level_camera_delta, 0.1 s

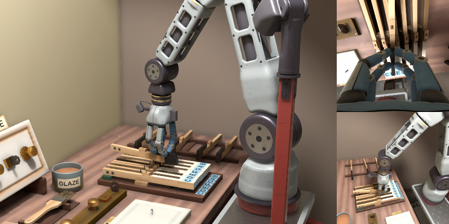R -19 592 1607, 0 100 1, 52 -1 85, 3, tips 19 -10 146, 18 10 146, -18 10 146, -18 -10 146. Camera 708, 0 28 96, 100 -1 0

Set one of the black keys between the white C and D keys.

R501505471500485501497t500516492i500476487m500476487r500525487
